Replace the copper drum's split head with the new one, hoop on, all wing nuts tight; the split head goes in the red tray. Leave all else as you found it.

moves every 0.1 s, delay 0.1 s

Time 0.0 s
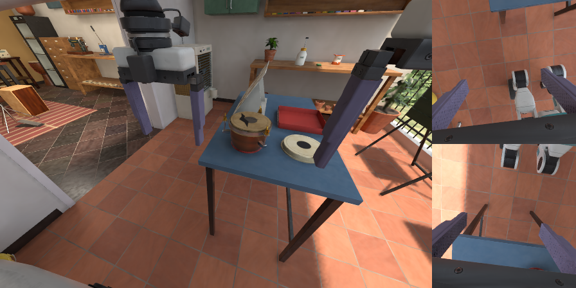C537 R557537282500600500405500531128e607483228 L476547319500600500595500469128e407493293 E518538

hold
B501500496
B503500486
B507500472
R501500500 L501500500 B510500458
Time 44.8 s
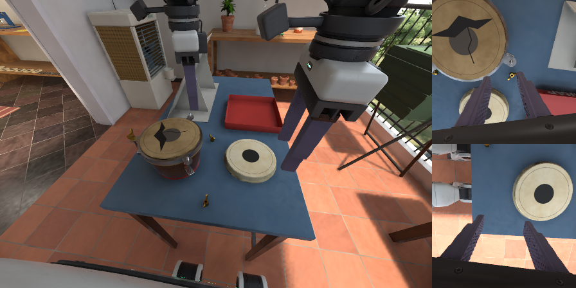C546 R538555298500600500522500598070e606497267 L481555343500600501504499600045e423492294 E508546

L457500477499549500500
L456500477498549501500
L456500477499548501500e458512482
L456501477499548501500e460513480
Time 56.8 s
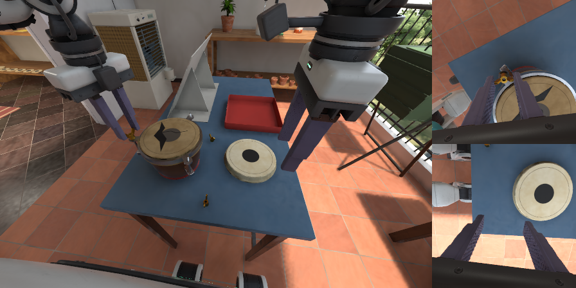C546 R538555298500600500522500598070e606497267 L443564323500600500533500594033e385506276 E508546

L500500500500448501500e502493498
L500500500500448500500
L500500500500448500500
L500500500500451500500e502492497
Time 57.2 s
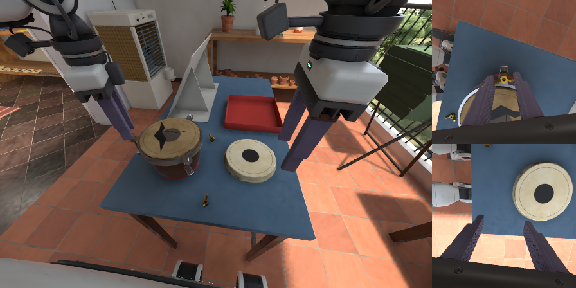C546 R538555298500600500522500598070e606497267 L443564323500600500458500591033e386504275 E508546

L500498500500469500500
L500495500
L500492500
L500490500
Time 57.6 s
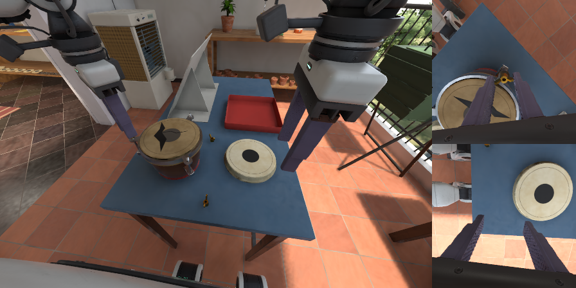C546 R538555298500600500522500598070e606497267 L443563323500600500427501569033e386501274 E508546

L500493500
hold
hold
hold
L500490501
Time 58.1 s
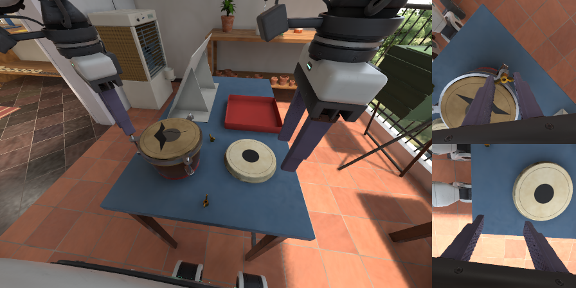C546 R538555298500600500522500598070e606497267 L443560323500600499428501569033e386501274 E508546

L500482506500501500500
L500486523500505500500
L500495540500509501500
L500499549500511500500
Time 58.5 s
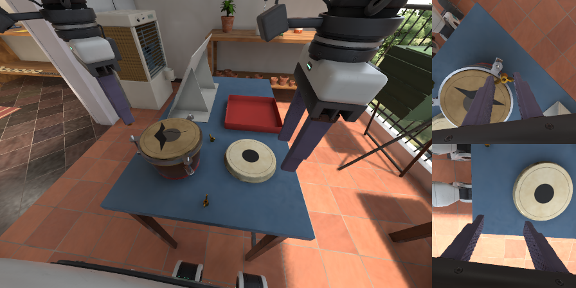C545 R538555298500600500522500598070e606497267 L443555330500600499431501573033e389499276 E508546

L500501550501511500500e527498524
L499507545501510500500
L500515538502509500500
L500530523
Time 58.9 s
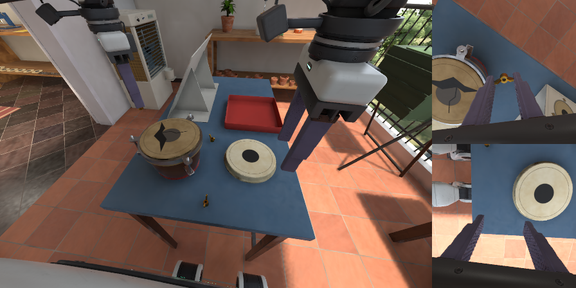C546 R538555298500600500522500598070e606497267 L443557349500600498443502582033e401499287 E508546

L500543509
L499550502
L500551500500500500500e494517504
L500549500e497515504
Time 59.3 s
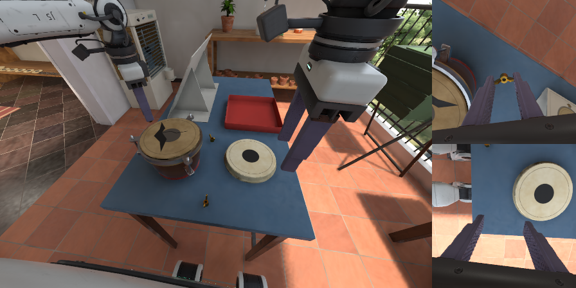C546 R538555298500600500522500598070e606497267 L443576354500600500446500584033e401506291 E508546

L500544500
L500532499
L500520499
L500513500
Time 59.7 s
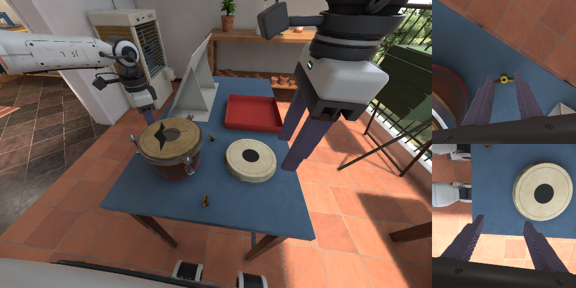C546 R538555298500600500522500598070e606497267 L443592353500600500446500584033e400512293 E508546

L500509500
L500505500
hold
hold
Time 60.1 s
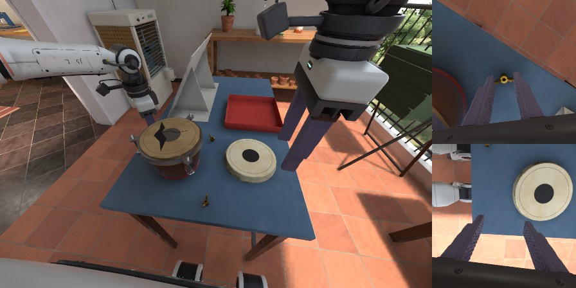C546 R538555298500600500522500598070e606497267 L443595353500600500446500584033e400513294 E508546

R490501508500497501500 L500501500500500500512
R479502517500494502500 L500499500
R468503526500490503500 L500490500
R461504531500487504500e466503524 L500477500
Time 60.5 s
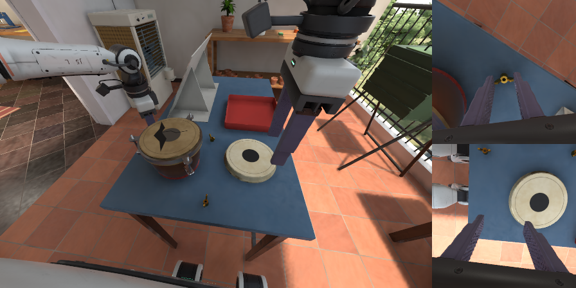C546 R532555302498600500516500599070e602497270 L443595353500600500446500584044e400513294 E508546

R457504533500487504500 L500463501
R456504534501487504500 L500454501
R456505535501486505500 L500450500
R456505535501486505500 L500451499500500500525e507479495
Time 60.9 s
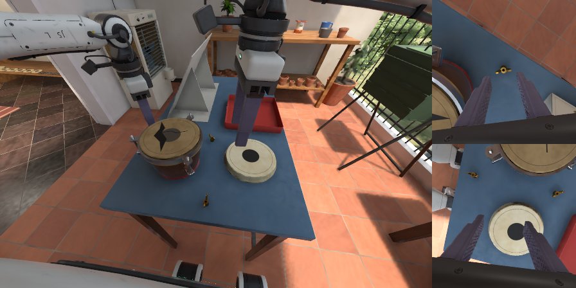C546 R511557319492600498493502600070e581502283 L443575353500600500446500584045e400507291 E508546

R457505534501487505500 L500456495500502500500
R460506531501488504500 L501463487500503499500
R474511520501492503500 L502477472501507497500
R489515509 L502491459501511496500
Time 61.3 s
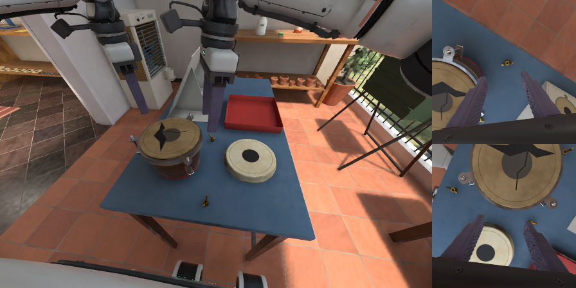C546 R496560330487599495477501597070e565506288 L444560349502600501449500586069e401501288 E508546

R498510503 L503498452502513495500
R500504501 L503500451502514495500
R500500500501500500500 L502501451501513494500e471512472
L503503456501512495500
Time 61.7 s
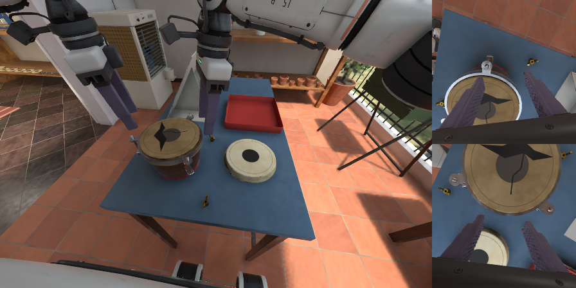C546 R494564331487599496475500597070e563509289 L445559329509600504467499594070e387504277 E508546

R500500501 L502510472500508497500
L501515488
L501511497
hold
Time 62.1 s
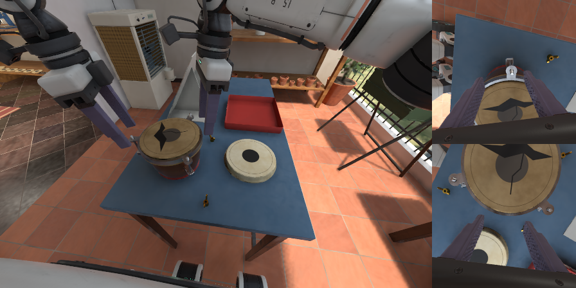C546 R494564331487599497475500597070e563509289 L445563319513599503475500597070e379509270 E508546

hold
R500504499 L500506500
R499509499 L500511500500500499500
R499513499 L500512500
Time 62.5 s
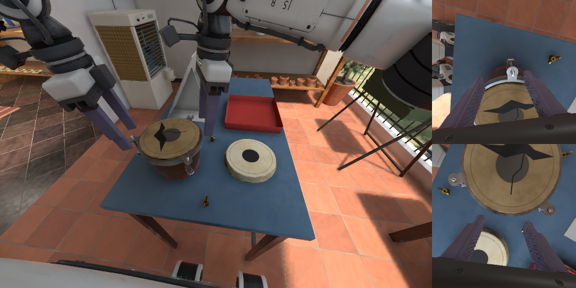C546 R494565331487599497476500597070e563509289 L445566319514599503475500597070e379510270 E508546

R500513499 L499512500
R500511500 L500512500
R499510500 L501510500
R496506499 L504506501
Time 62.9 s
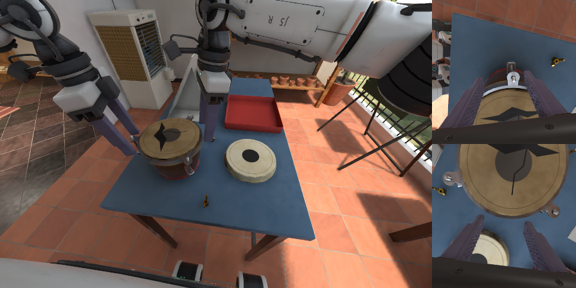C546 R494570331487599497476500597070e564511290 L445570319514599503475500597070e378512270 E508546

R494502498 L507502502
R492500498 L508500502
R492499498 L508500502
R491499498 L509500502
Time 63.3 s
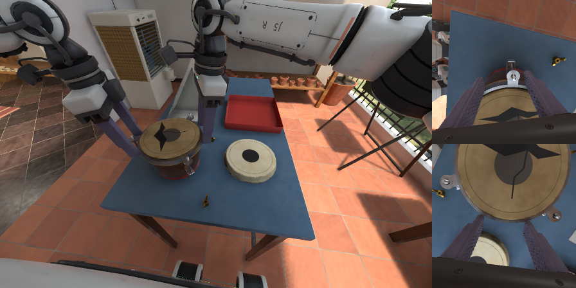C546 R493571331488599497476500597070e562512290 L447571319512599503475500597070e380511272 E508546

L508499502
R490494497 L508494502
R490487497 L507487501
R490482497 L508481501e502492498
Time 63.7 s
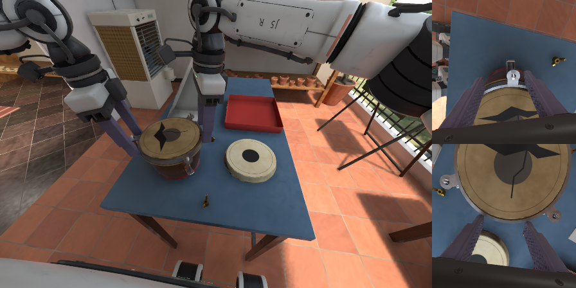C546 R493570331490599497476500597070e561511290 L447570319511599502475501597070e380510272 E508546

R490480496 L508479501e503491498
R490479497 L508478502e503492499
R490480497 L507479502
R490486496 L507486501
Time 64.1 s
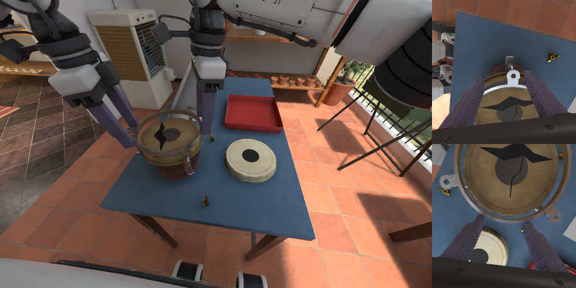C546 R493562331490599497476500597070e559508289 L447562319511599502475501597070e381507272 E508546

hold
hold
R490499497
R492499497 L510497502
R502499497 L519497502
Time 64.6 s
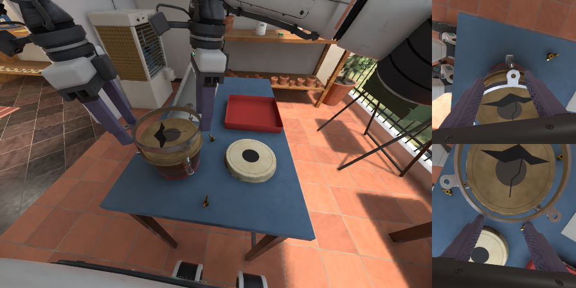C546 R493560331490599497476500597070e559507288 L447560319511599502475501597070e382506272 E508546

R513500497 L531497502
R526499498 L544497503
R535499498e539499496 L553497503
R538498498 L556497503
